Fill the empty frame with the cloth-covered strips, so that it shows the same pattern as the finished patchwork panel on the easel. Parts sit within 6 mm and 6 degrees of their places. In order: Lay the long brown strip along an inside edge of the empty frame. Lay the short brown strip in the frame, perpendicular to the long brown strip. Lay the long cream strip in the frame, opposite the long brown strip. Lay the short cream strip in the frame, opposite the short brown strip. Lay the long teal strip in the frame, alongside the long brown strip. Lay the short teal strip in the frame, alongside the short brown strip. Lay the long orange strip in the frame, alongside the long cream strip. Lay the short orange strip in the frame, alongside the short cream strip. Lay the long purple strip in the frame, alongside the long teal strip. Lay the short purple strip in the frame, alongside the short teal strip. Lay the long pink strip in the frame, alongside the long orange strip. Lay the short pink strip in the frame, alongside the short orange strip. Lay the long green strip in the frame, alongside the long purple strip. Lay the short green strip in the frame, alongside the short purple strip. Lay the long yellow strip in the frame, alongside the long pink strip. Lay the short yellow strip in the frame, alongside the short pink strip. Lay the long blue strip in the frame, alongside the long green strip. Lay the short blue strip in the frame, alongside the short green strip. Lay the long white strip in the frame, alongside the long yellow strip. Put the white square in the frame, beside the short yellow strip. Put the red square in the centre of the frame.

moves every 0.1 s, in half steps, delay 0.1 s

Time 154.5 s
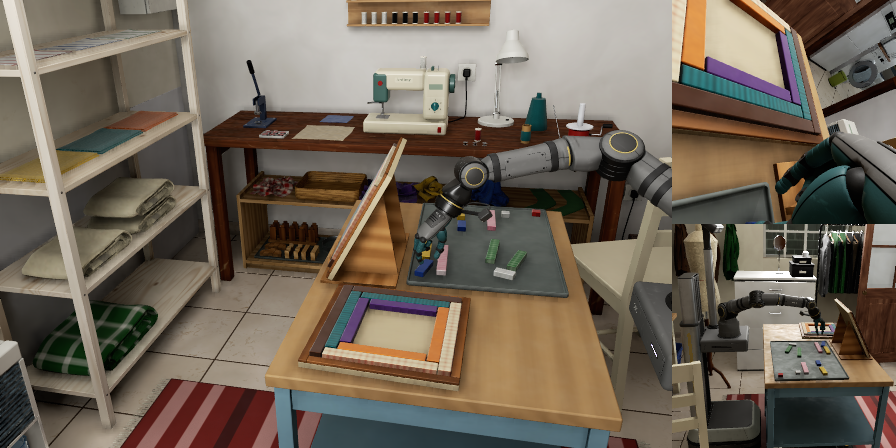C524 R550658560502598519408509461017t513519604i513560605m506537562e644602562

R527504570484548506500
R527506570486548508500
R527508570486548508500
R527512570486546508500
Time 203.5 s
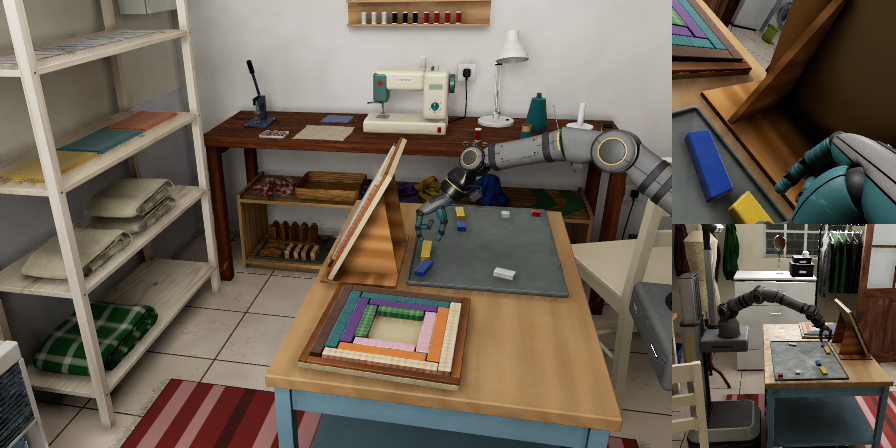C524 R554660590499599490400500506017t512519604i513560605m506536563e639598555

R490524531496518504500
hold
hold
hold
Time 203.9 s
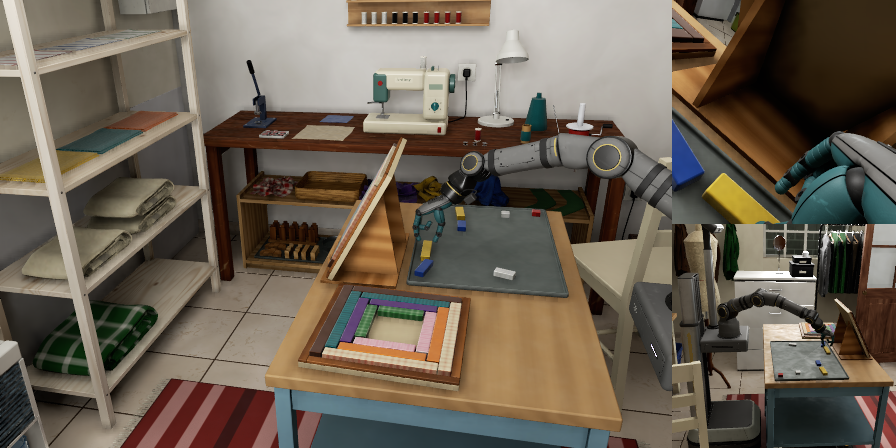C524 R553663597494599487402497520017t512519604i513560605m506536563e639601557

hold
R491514503
R493526501
R493536501499500499500
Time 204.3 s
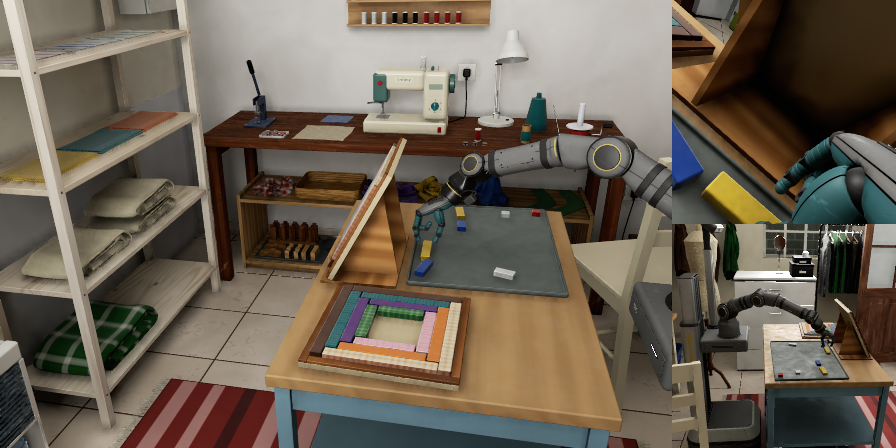C524 R553664597494599487402497520017t512519604i513560605m506536563e639601557

R493534504
R491530505
R491524505
hold
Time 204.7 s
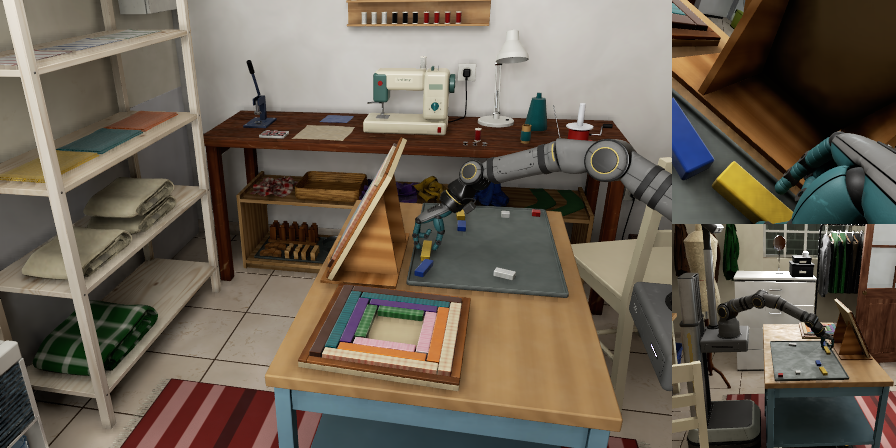C524 R553669596495599487402498520017t512519604i513560605m506536563e638603557

hold
hold
Rt500501501i500497500
Rt500504501i500495500
Ri500495500
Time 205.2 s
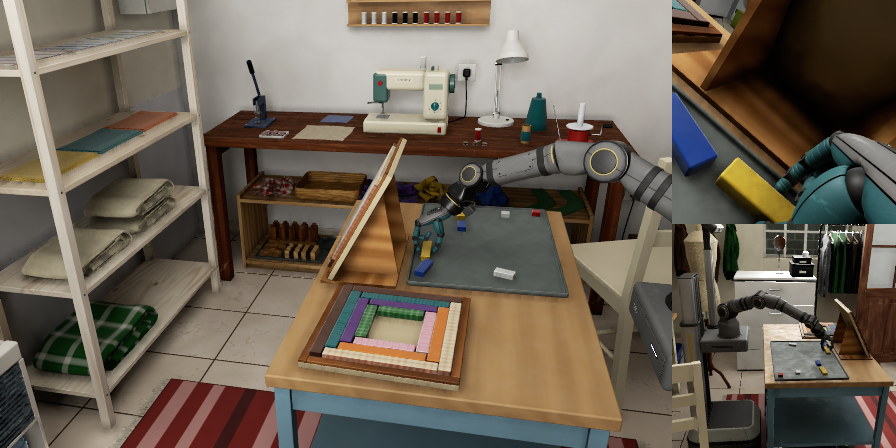C524 R553671596495599487402498520016t512519604i513559605m506536563e638604558

Rt500506500i500495500
Rt500504499i500496499
Rt501509497i502491497m500500498
Rt501513496i502487496m500500497
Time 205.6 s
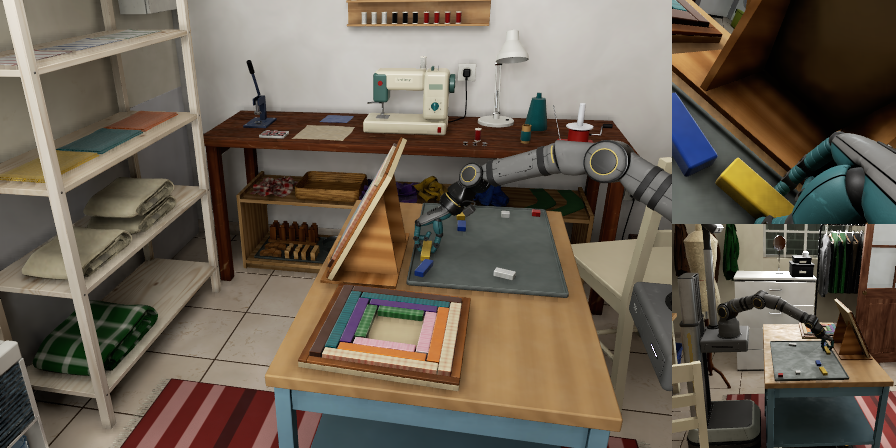C524 R553670596495599487402498520011t513522605i512555606m506536563e638604558

R494490505t501513496
R494476503t501513496m500500497
R493454490500500497500i502487496m500500497
R493442469499500496500
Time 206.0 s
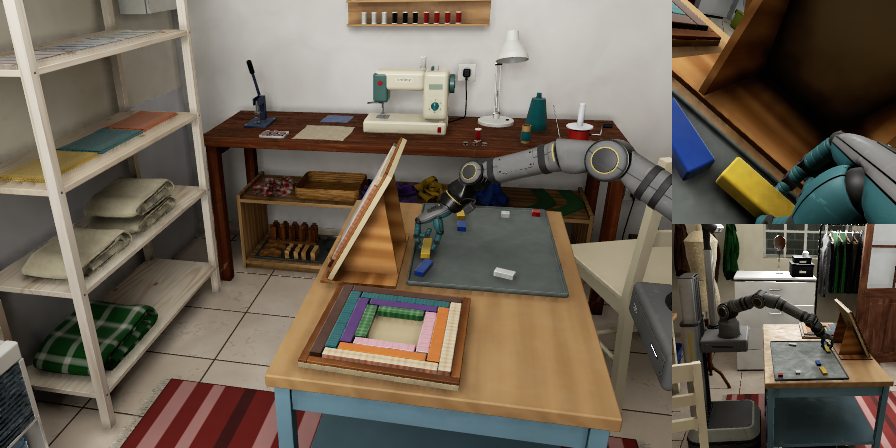C524 R553668596495599487402498520009t513524604i513554605m506537559e638603557

R491444432497502491500
R493456398498502489500m500500497
R492474374496502487500
R492486362498502486500
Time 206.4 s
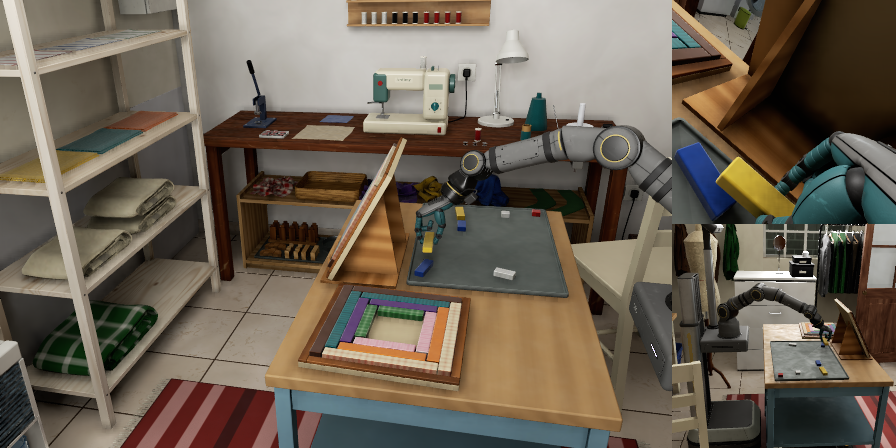C524 R553659581500599486402503521009t513524604i513554605m506537556e639591549

R488496358496502487500m500500498
R484500356495502486500
R479502356495502486500
R471502357496502484500t501512497m500501499
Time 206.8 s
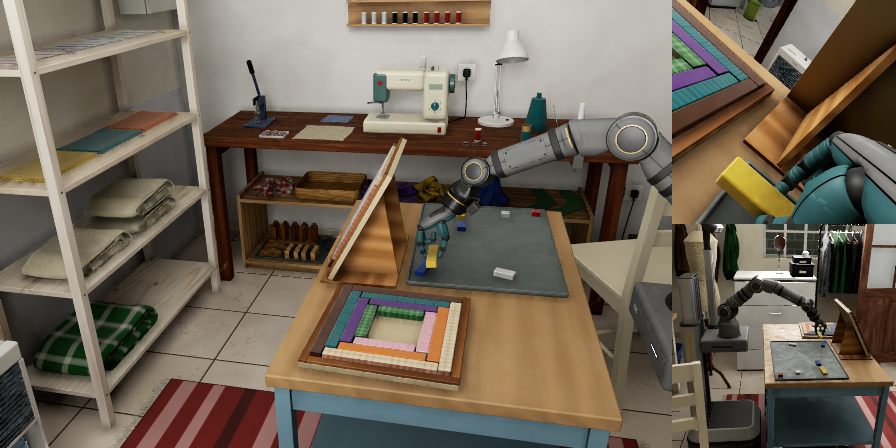C524 R552658561506599484403509522009t513524604i513554605m506537554e638585540

R464502359498504486500
R456500361496504487500
R447502364496502487500
R440502365496502487500
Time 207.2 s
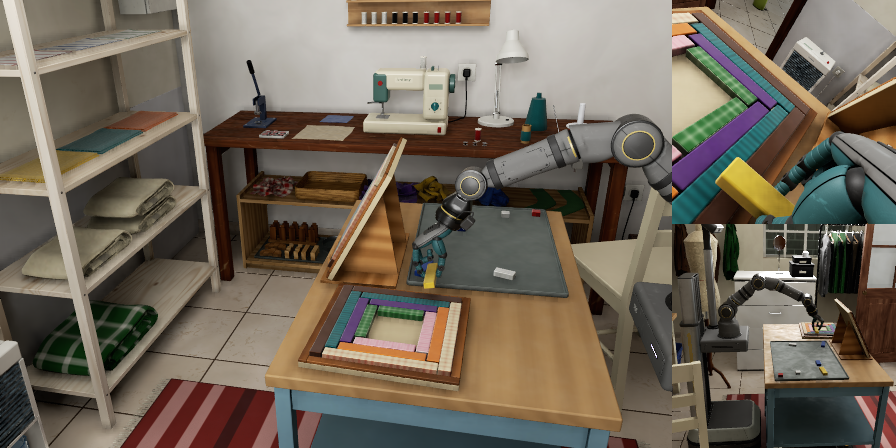C524 R547658538513598482404517523010t513523604i513554605m506538553e634584529

R436506366496502487500
R433506369498502489500
R435512383498502489500
R442516399497502491500
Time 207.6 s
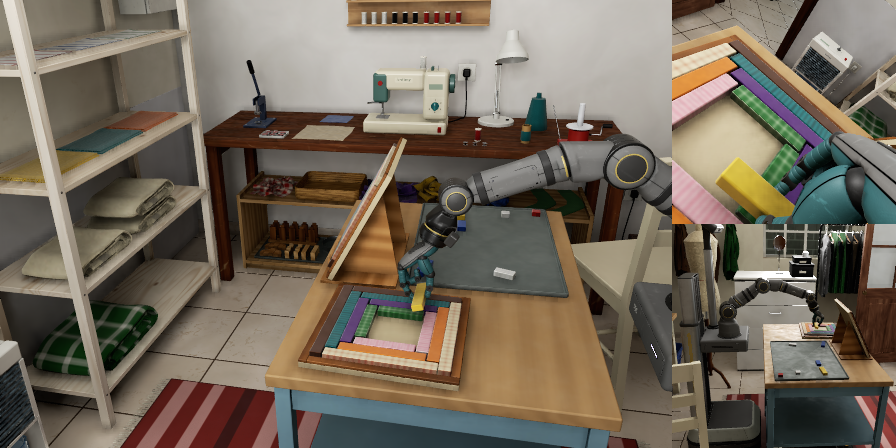C524 R537659516520596480406525524010t513523604i513554605m506538553e626591519

R455522428497502494500
R466524452
R477520475499500499500
hold
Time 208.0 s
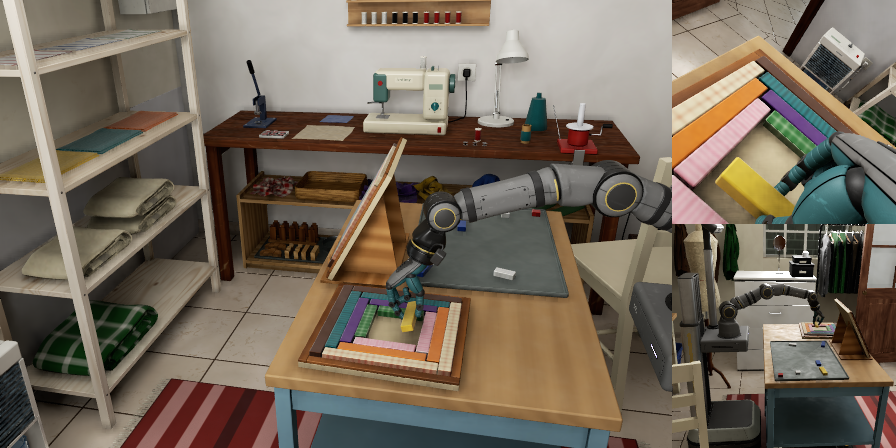C524 R532662504523595479407528525010t513523604i513554605m506538553e620602513

hold
hold
R487502501
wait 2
R487508501
R486516502
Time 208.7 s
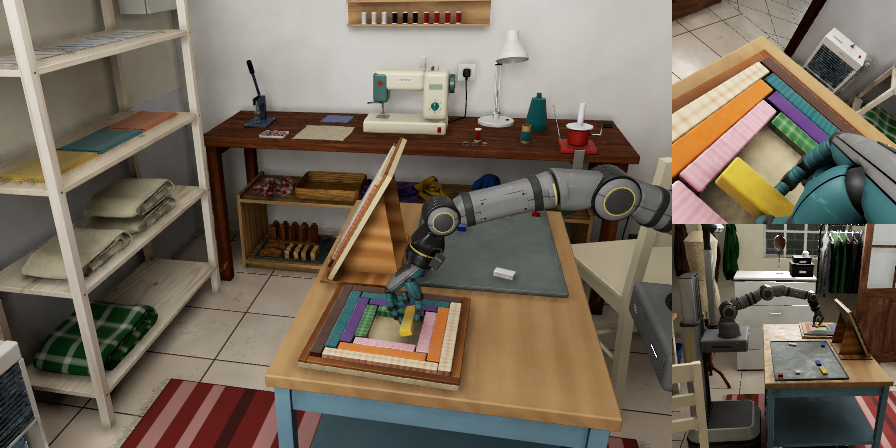C524 R532663503523595479407528524010t513523604i513554605m506538553e619604512

R487524504
R487526504
R489526502
R487522501500500497500t501510498i501490497
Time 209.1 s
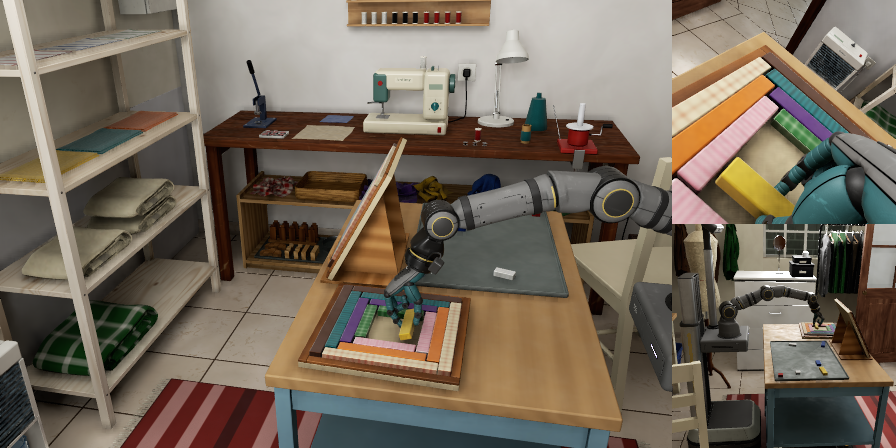C524 R531666504523595479407528524010t513523604i513554605m506538553e619605512

Rt500503499i500497499
R487508501t500499500i500501500
Rt500499500i500501500
Rt500498500i500502500
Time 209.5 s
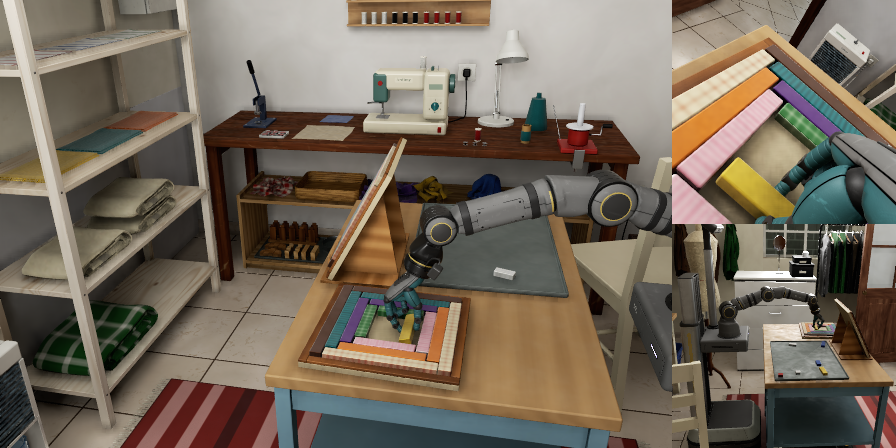C524 R531668503524595479408529524011t513522604i512555605m506538553e618606512

Rt500498500i500502500
Rt500497500i500503500
Rm500500501
Ri500502500m500499504
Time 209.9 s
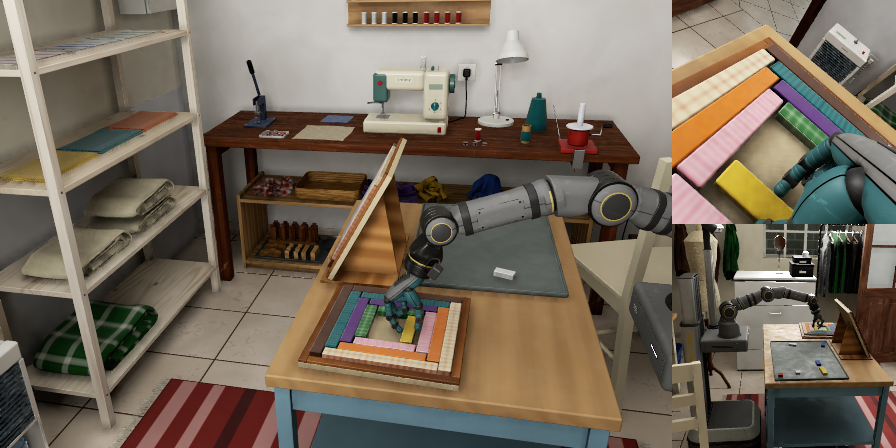C524 R531668504524595479408529524016t512520604i512558605m506538553e618606512

Rm500500505
Rm499500505
R490498501m499500505
R493496501
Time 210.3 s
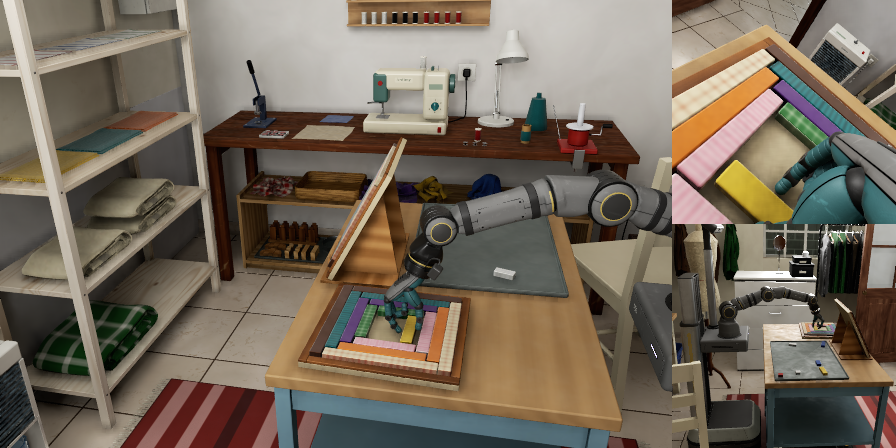C524 R531668504524595479408529524017t512519604i513560605m505537559e618606512

R501494499
R512498495m500500502
R514500495
R512502495
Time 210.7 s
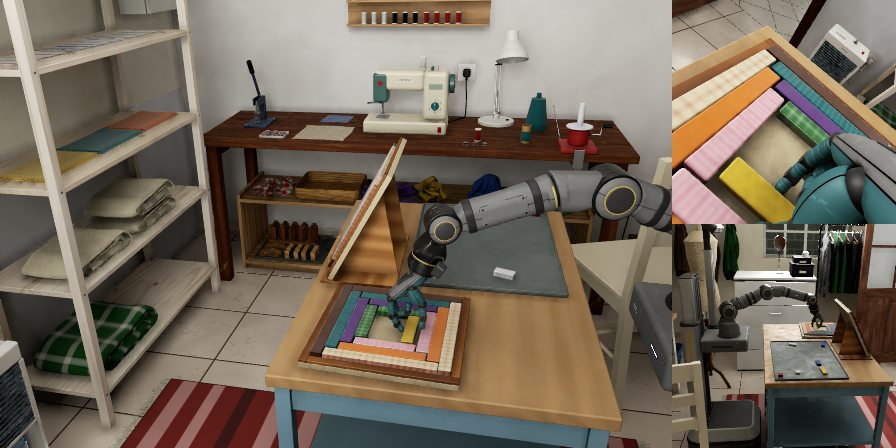C524 R534667503524595479407529524017t512519604i513560605m505537561e619603512

R504502499
R499502499
hold
hold
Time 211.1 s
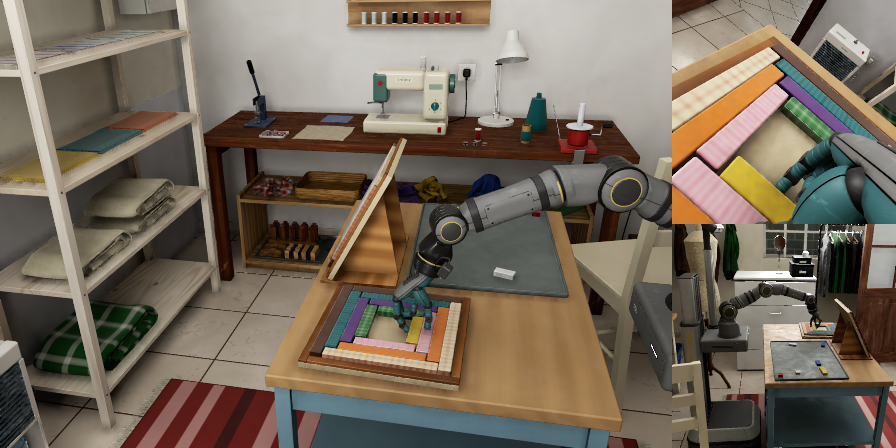C524 R536667502524595479407529524017t512519604i512561605m505537562e621599512

hold
R484502504
R479502503
R477498505
R481492504
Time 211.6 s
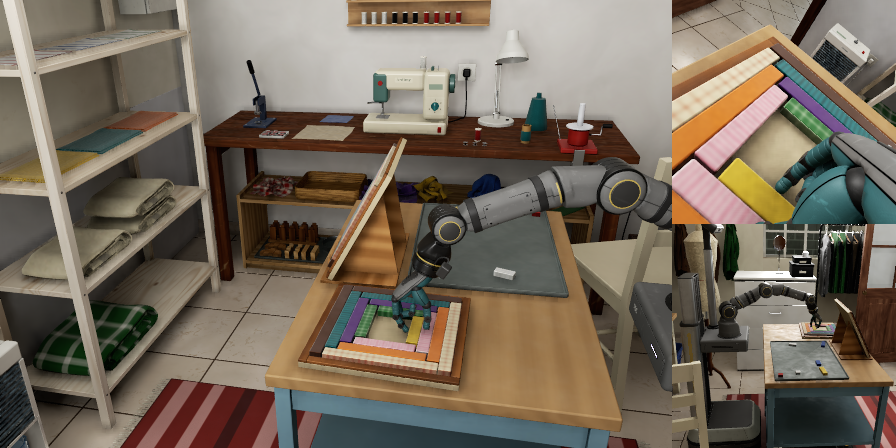C524 R535667503524595479408529524017t512519604i513560605m505537562e621600512

R486478505501500501500
R491466511
R501460537504500502500
R513460567508498503500
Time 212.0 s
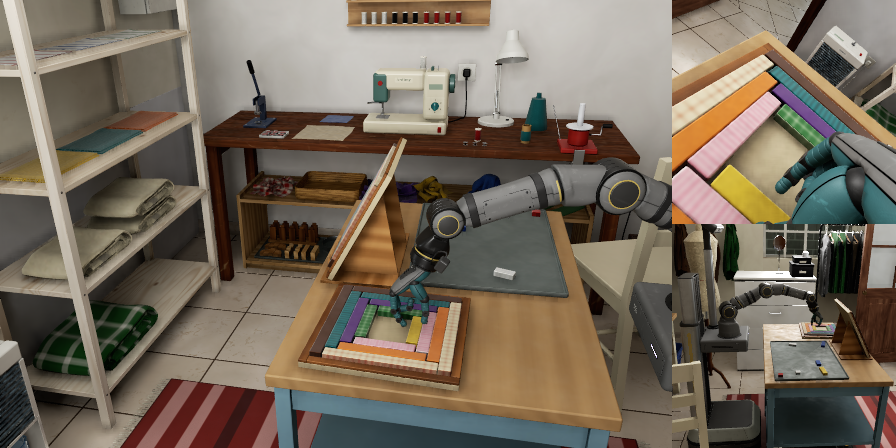C524 R534662504524595480407528525017t512519604i513560605m505537562e621599512

R526472599511496503500
R534480619514494503500
R539490633517494503500
R540496637517494503500
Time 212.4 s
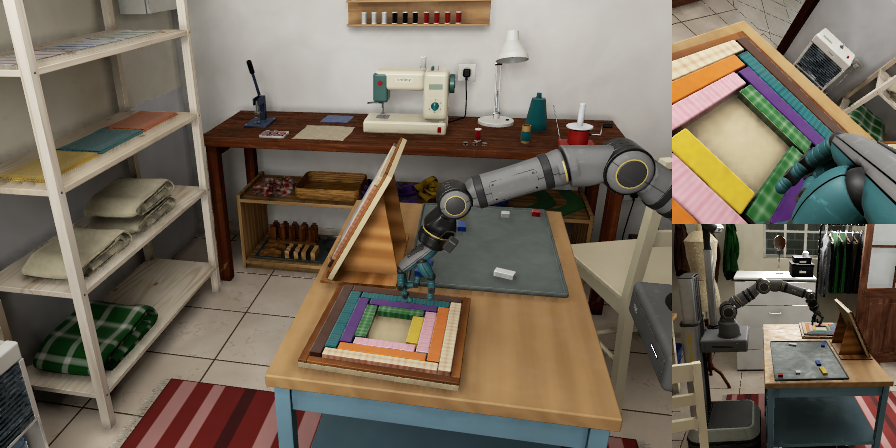C524 R539658519522597486406525524017t512519604i513560605m505537562e625592516

R541500639517494506500
R540502640515494505500
R541502642515494505500
R541502642515494505500
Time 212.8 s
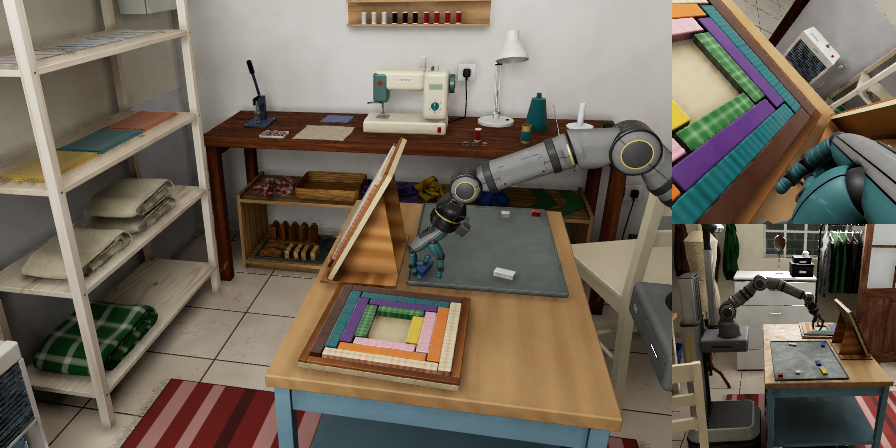C524 R547658541519598496405520523017t512519604i513560605m505537562e631586523

R543502640517494506500
R541502639517494506500
R541502639517494506500
R541502642517494506500
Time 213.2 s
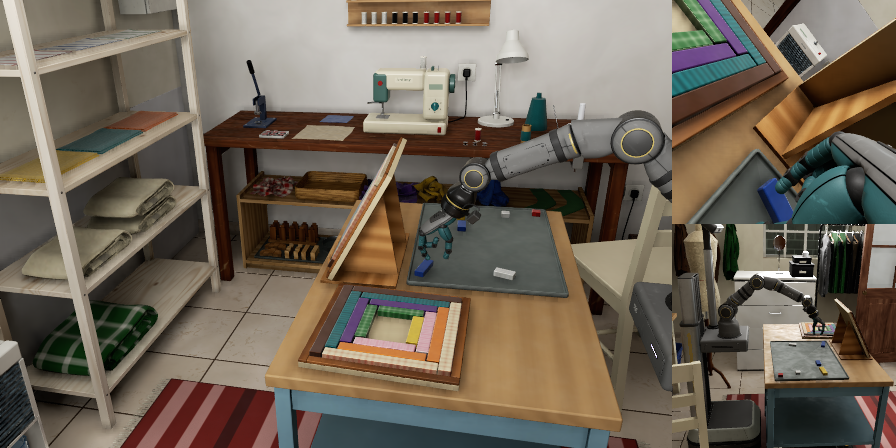C524 R555658564516599505403514521017t512519604i513560605m505537562e636583531

R541502642517494506500
R541504642517494506500
R543504640517496506500
R541502642515496508500
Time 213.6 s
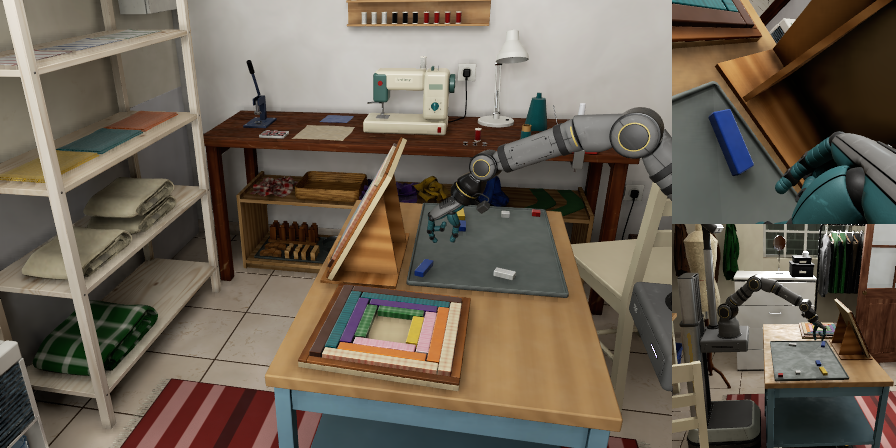C524 R562658586512598515402509519017t512519604i513560605m505537562e640583540

R541502642515494508500
R541502642515494508500
R541502642515494508500
R541502642515494508500
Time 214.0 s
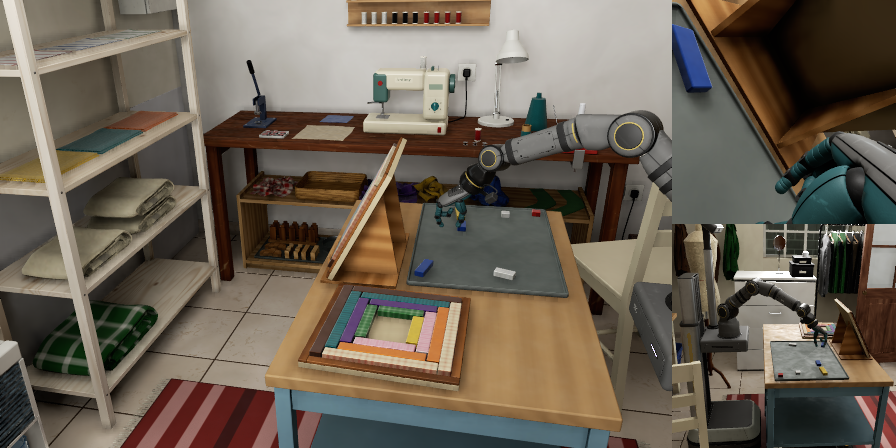C524 R570658609507597523401504516017t512519604i513560605m505537562e644586550

R543504643515494508500
R543506643515496508500
R543508646517496509500
R540512643517496509500
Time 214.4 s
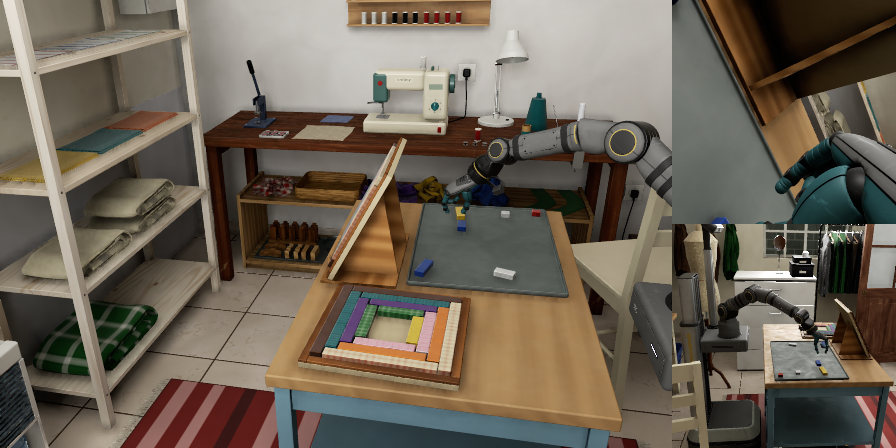C524 R577658631503595532401499513017t512519604i513560605m505537562e649594560

R537518632515496508500
R531524613512496508500
R522530586510498505500
R512530560507498505500
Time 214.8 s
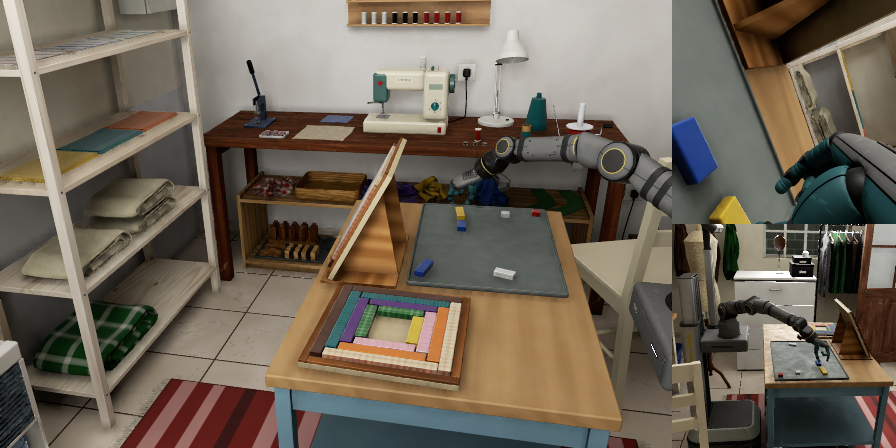C524 R584661651498592539401494510017t512519604i513560605m505537562e651608569

R503524538
hold
hold
hold
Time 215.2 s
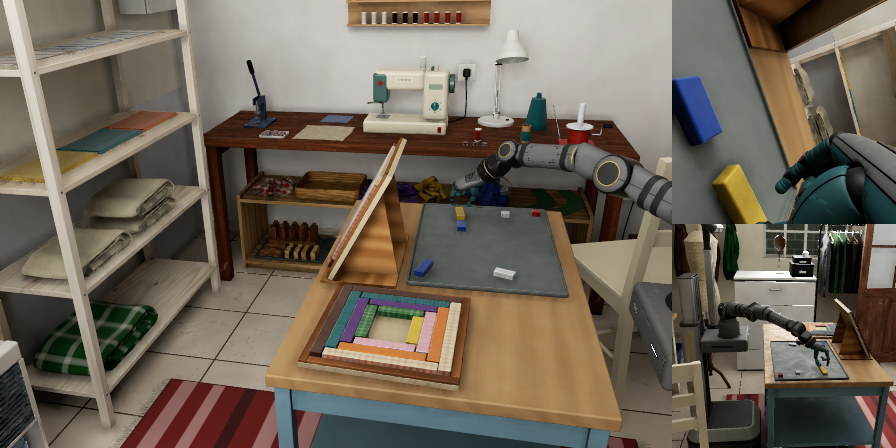C524 R586664655496591541401492509017t512519604i513560605m505537562e651617571

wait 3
R491502511
hold
R491502511
R491502511
hold
hold
R492514512
R491526514
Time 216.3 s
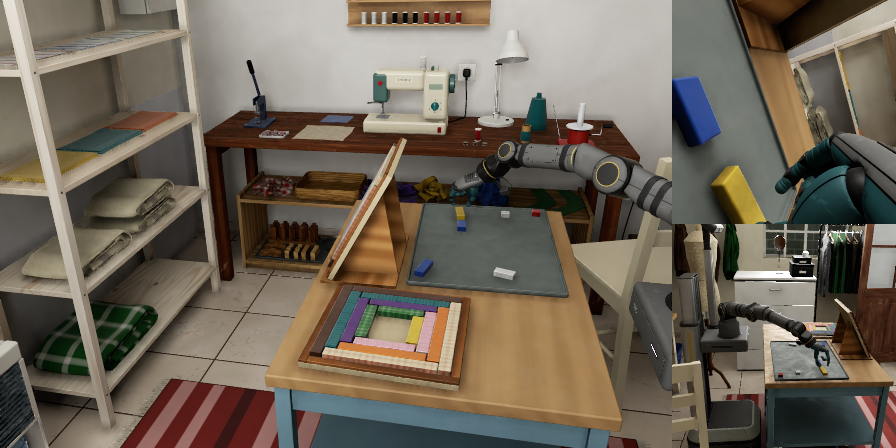C524 R585664655496591541401492509017t512519604i513560605m505537562e651617571

R491534514
R490534512
R491530511
R492524512
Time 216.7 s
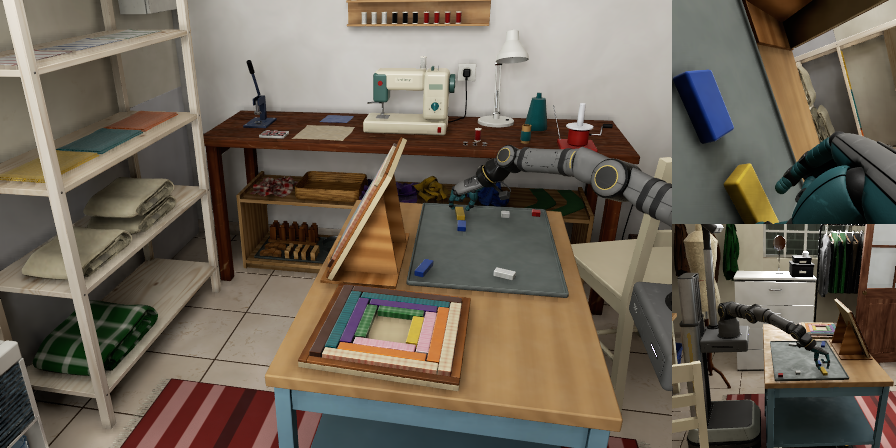C524 R585668656496591541401492509017t512519604i513560605m505537562e650620572

R492518512
hold
hold
Rt500503500i500497500
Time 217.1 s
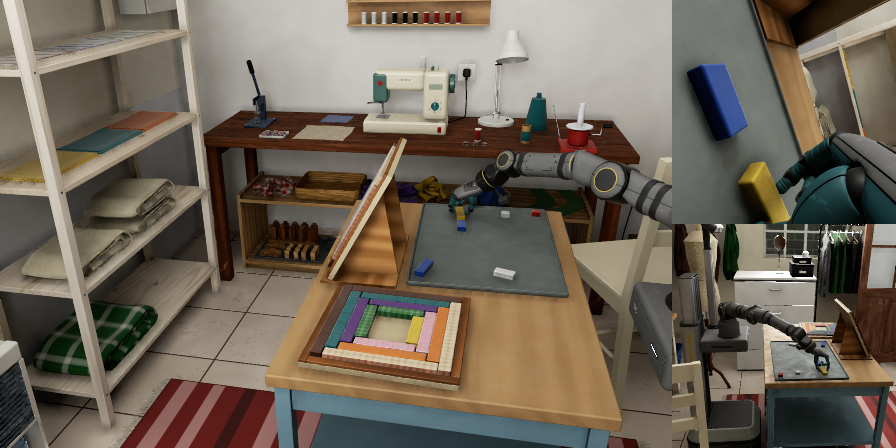C524 R585670656496591541401492509017t512519604i513560605m505537562e650621572

Rt500505500i500495500
Ri500495500
Rt500504500i500495500
hold
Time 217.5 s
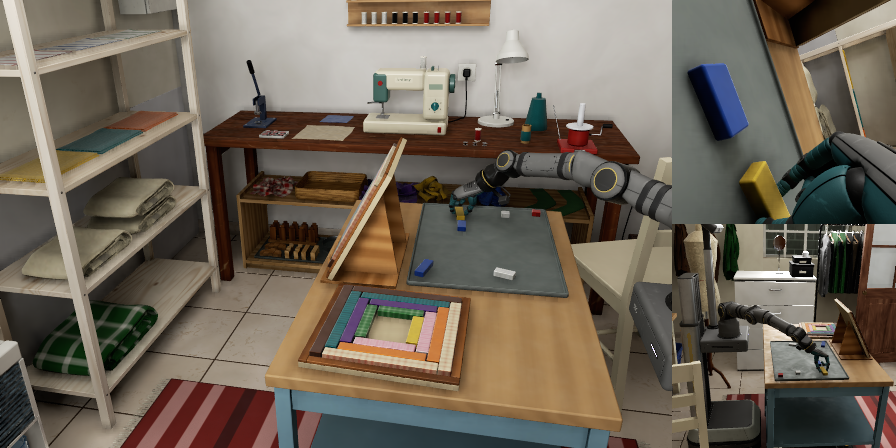C524 R585671655496591541401492509012t512522604i513556606m505537562e650621572

Rt501506498i501493498m500500499
R492502512t501509497i501490497m500500497
R492490512t501509497
R493474510t501511498i501490498m500500497
R487454495500494500500m500500497
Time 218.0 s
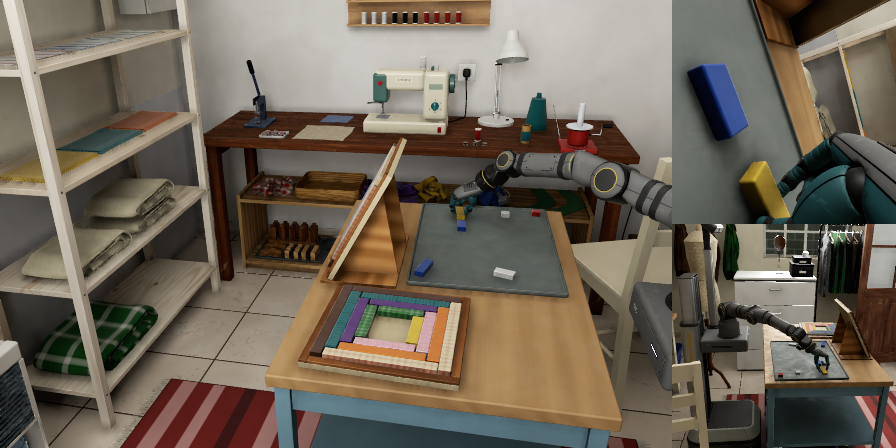C524 R585670656496591541401492509010t512523604i513554605m505537560e650621572

R483442475499488501500i502490497
R473444438500478503500m500500497
R464456405498472504500t501509498i502491497
R459472380498468504500i501492498m500500498
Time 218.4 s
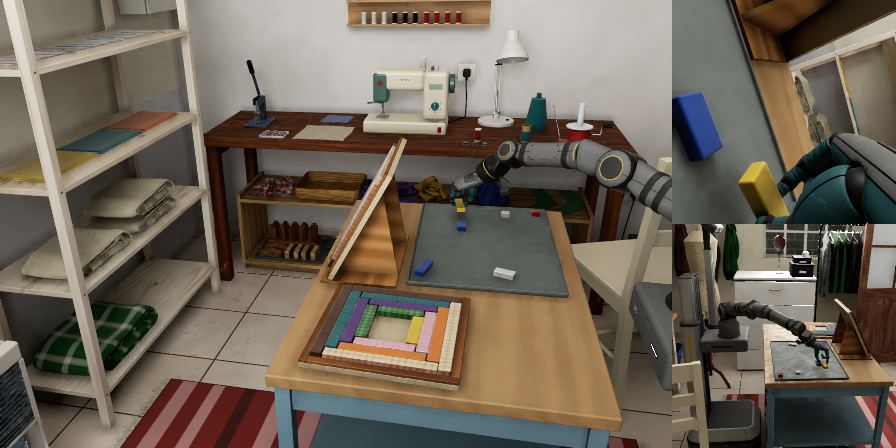C524 R583661649492591541400491502010t512523605i513554605m505537556e654607570

R456486367498466504500t501512497i501490497m500500498
R451496362497464506500t501513496i501488496m500500498
R451502362497464506500t502514496i502487496
R451502362497464506500m500501499
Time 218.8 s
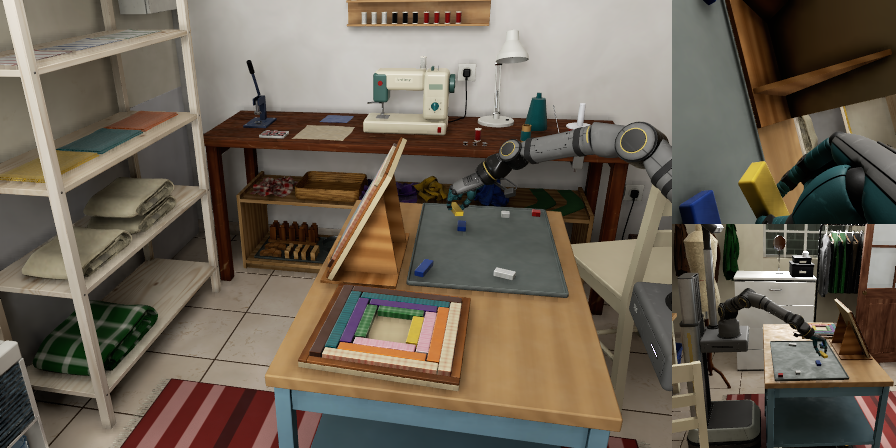C524 R576658628482591539402488484009t512524604i513554605m505537554e660595567

R451502362497466506500m500501499
R450502364497466506500
R448504365497466506500
R448504365495464507500
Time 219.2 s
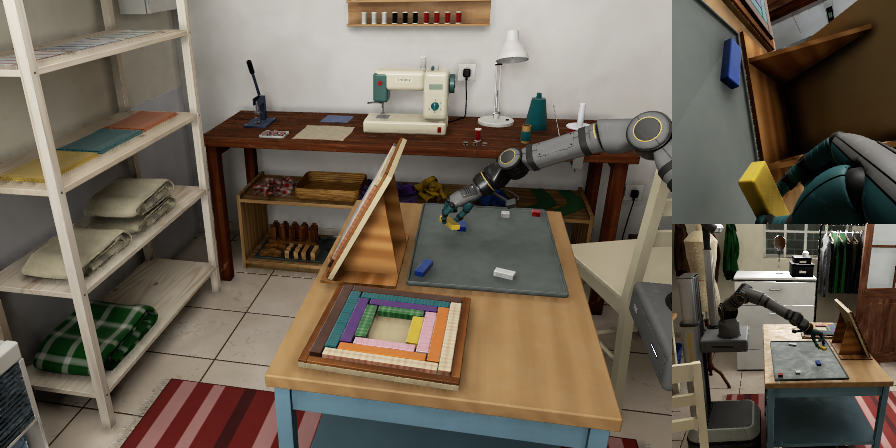C524 R569658608474590534407485468010t513524604i514554605m505538553e662592565

R447502366495464507500
R446502368494464505500
R444502366496464504500
R443502368496466504500
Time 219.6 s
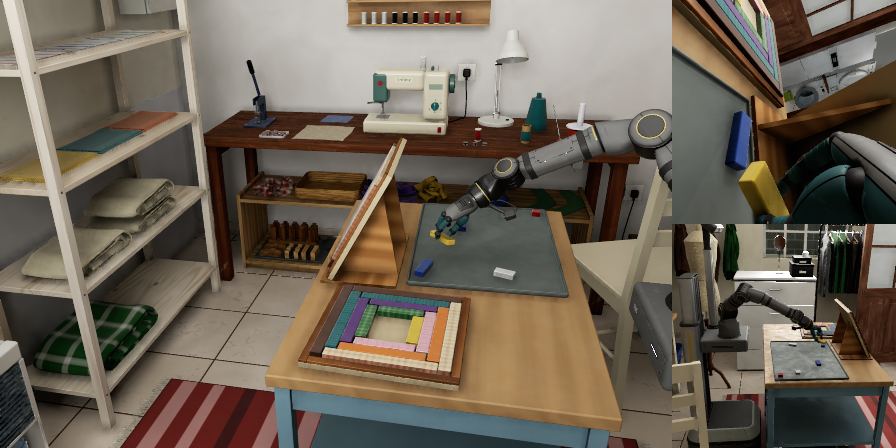C524 R561658586465590527415481450010t513524604i514554605m505538553e661591564

R441502366494466505500
R440504370494466505500
R438502369494464505500
R437502370494464505500
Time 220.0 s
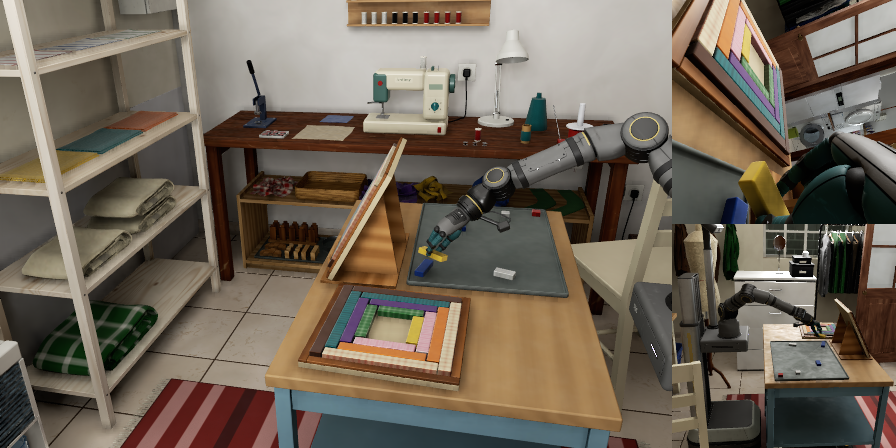C524 R552658563458589517427478435010t513524604i514554605m505538553e655593563

R436502369493466504500
R434502370493466504500
R433502372493466504500
R433502372493466504500
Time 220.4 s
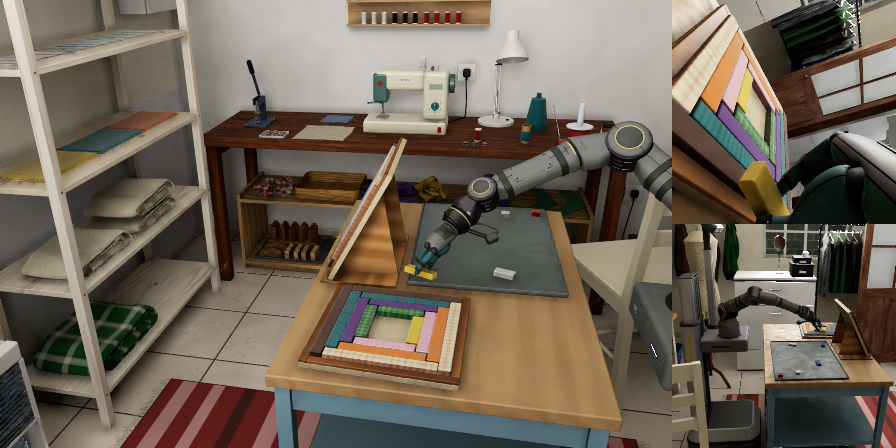C524 R542658542454588506442475423010t513524604i514554605m505538553e646598561

R431504373494466503500
R431506373494466503500
R430510374493468504500
R434514387493470504500
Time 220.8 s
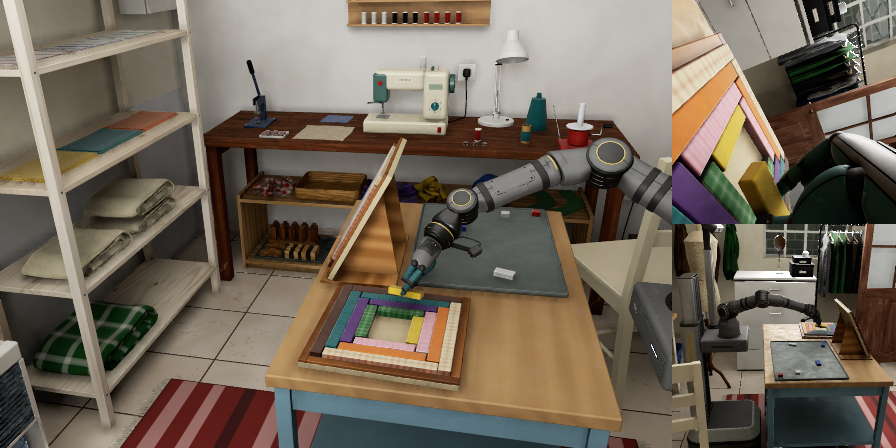C524 R532658520453588494458471414010t513524604i514554605m505538553e633605553

R441518402494474503500
R453522429497480503500
R465524453497486503500
R475518476
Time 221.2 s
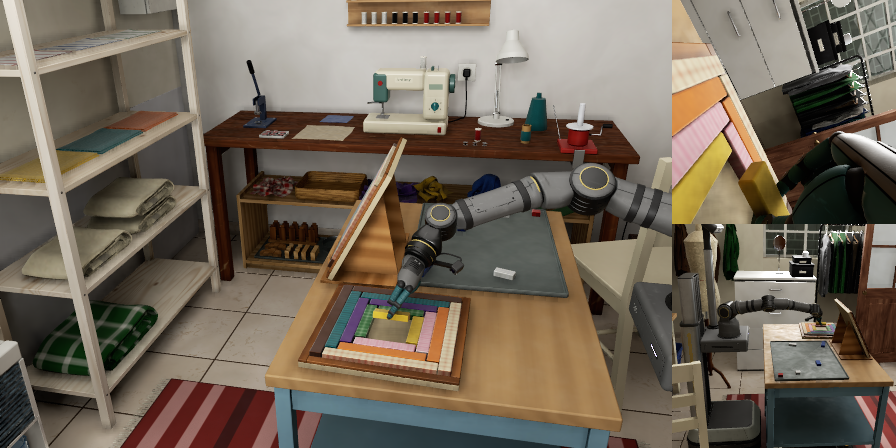C524 R523660503453587484472469409010t513524604i514554605m505538553e622615542

hold
R486506499
hold
hold
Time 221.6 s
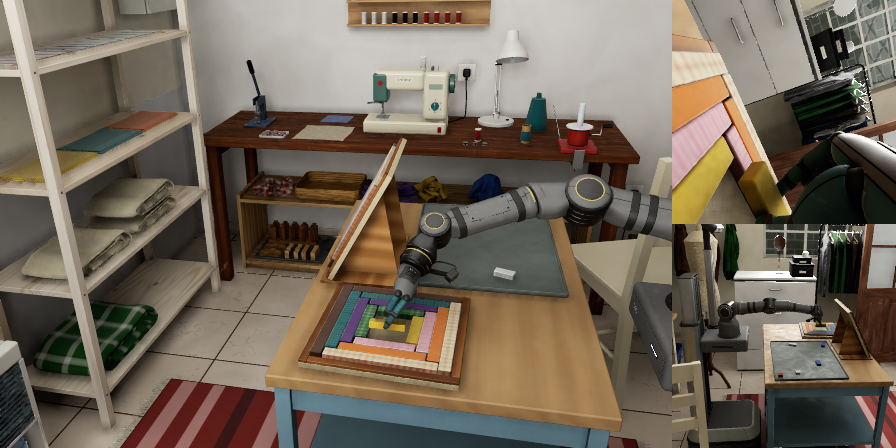C524 R522663500453586482475468409010t513524604i514554605m505538553e620618539

hold
R489510502
R490516504
R490524504
R489528502
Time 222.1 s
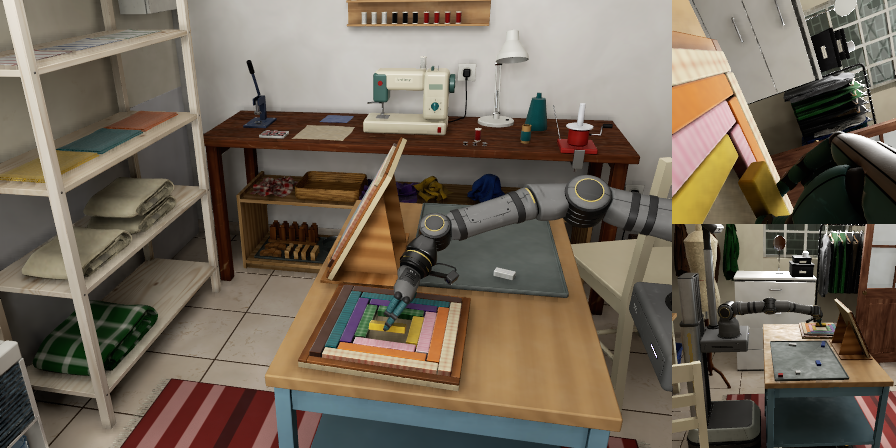C524 R522664500453586482475468409010t513524604i514554605m505538553e620619539

R489528502
R489524502t502510497i501490497
Rt500504499i500497499
Rt500499500i500501500
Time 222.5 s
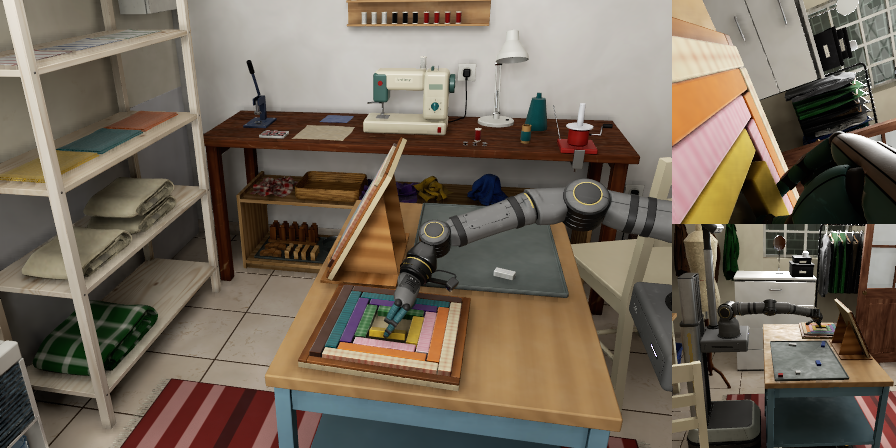C524 R522668500453586482475467409010t513523604i513554605m505538553e620621539

Ri500501500
Rt500498500i501501500
Rt500497500i500502500
Rt500495500i500503500
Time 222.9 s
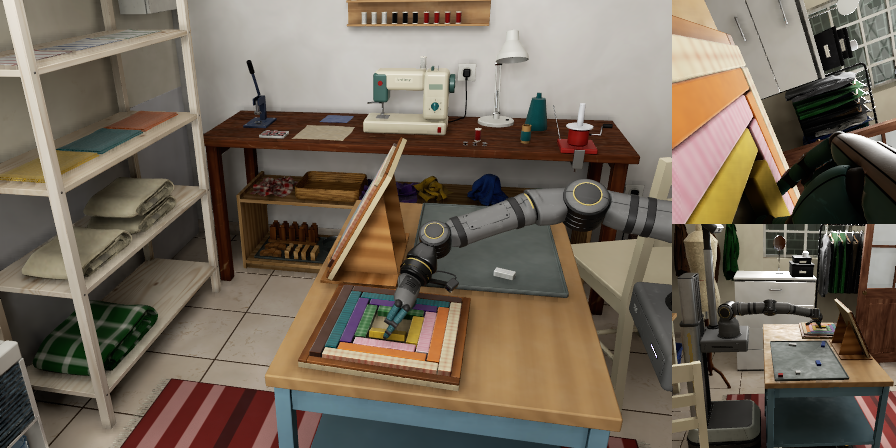C524 R522668500453586482475467409012t513523604i514557606m505538553e620621539

Rt500494500
Rt500493501
Rt500493501
Rt500493501
R486500502
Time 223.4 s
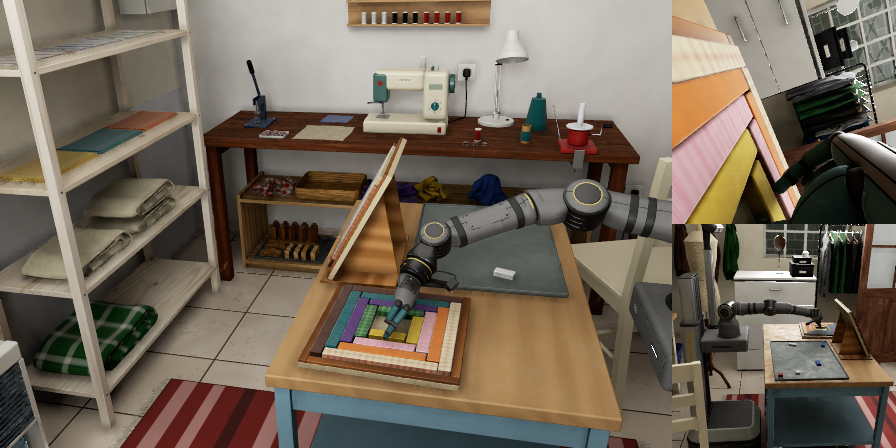C524 R522668500453586482475467409016t512521604i513560606m505538553e620621539

R486496499t500493501i500499500
R485496490
R484498480
R481500477t501499500
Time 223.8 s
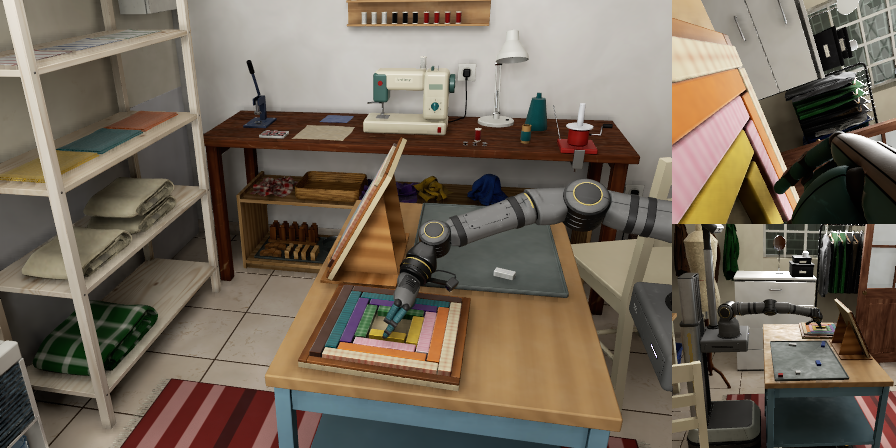C524 R521667498453586482475468409022t512514605i513559606m505538553e620621538

R481502479t500503500
R483502488t500504500i500501500m500499502
Rm500499503
hold
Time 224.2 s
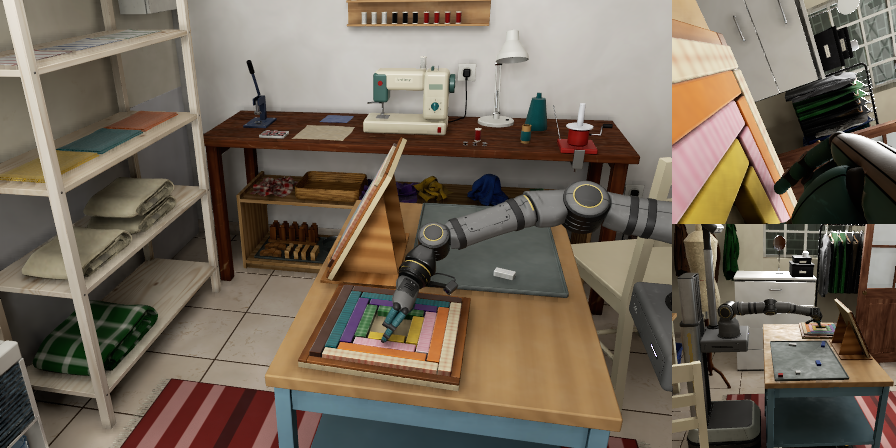C524 R521667495453586482475468409019t512517605i513559606m505537554e619621537

hold
hold
Rt500502499
hold
R489504500
